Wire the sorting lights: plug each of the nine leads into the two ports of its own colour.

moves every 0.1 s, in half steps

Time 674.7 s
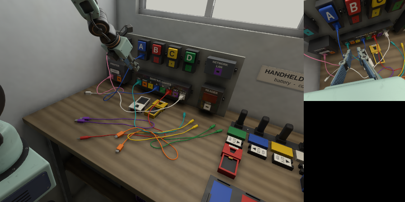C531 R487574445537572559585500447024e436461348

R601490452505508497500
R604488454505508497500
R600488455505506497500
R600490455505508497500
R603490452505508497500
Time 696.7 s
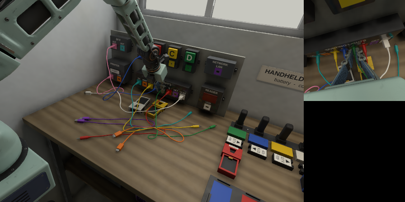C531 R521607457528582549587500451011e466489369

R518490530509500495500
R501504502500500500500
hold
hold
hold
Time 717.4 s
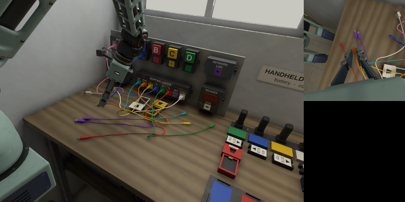C531 R459594402460592502506500600016e476474335

R457488580500580492500
R458494582498578492500
R458496584496578493500
R458496584496578493500
R458496584496580493500
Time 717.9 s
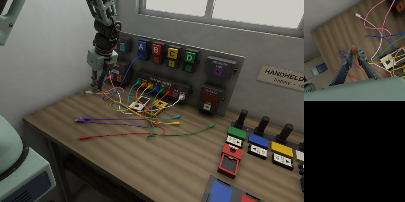C531 R448593425477594523572501569016e459467344

R460496581495578495500
R462496581495576497500
R465498580499576498500
R472504580506576498500
R484512579515574500500
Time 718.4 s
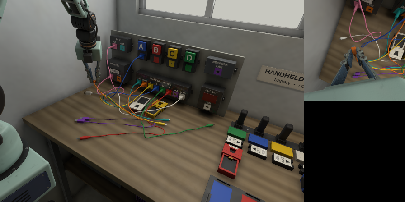C531 R439593447499595532600500504016e436467359

R495520576523570500500
R507526571529564494500
R516532568530558490500
R526530567526546489500
R537528567520534490500
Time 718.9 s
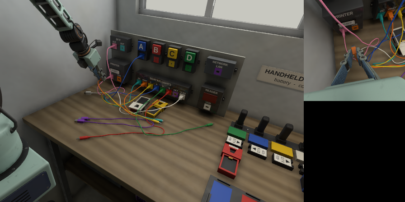C531 R443600467525584548589500454016e408478372

R544530557511518495500
R546532550505508497500
R540530541
R527526532
R518518520
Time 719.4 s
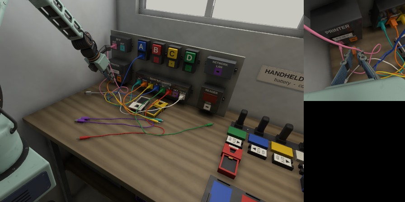C531 R452607479530582550586500449016e407490383

R511510511
R503504505
hold
hold
hold
R502500499
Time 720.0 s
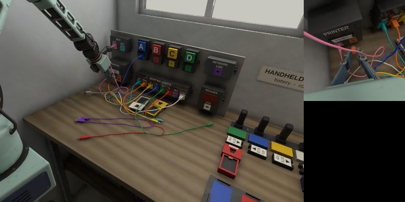C531 R453608480530582550586500449016e409492384

R505500503
R507500504
R510500506
R510500506
R510502506
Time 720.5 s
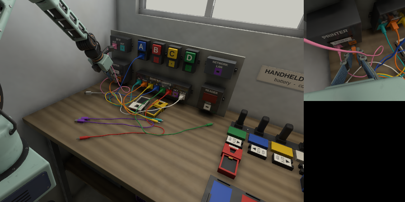C531 R455608481530582550586500449016e411492385

R508502506
R506500509
R505498511
R505498511
R505500511
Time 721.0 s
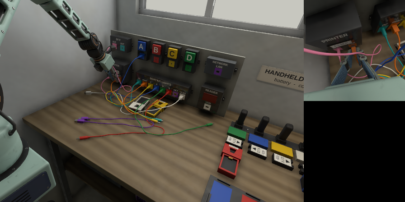C531 R457608483530582549586500449016e412494386

R507500512502500499500
R508500514
R510498516504500499500
R511498520
R514496523506500498500
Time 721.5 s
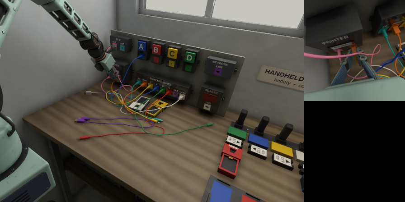C531 R458608484530582549586500449016e413495387

R512496522505500497500
R515494525507500496500
R518494528
R519492532
R522492537509500495500
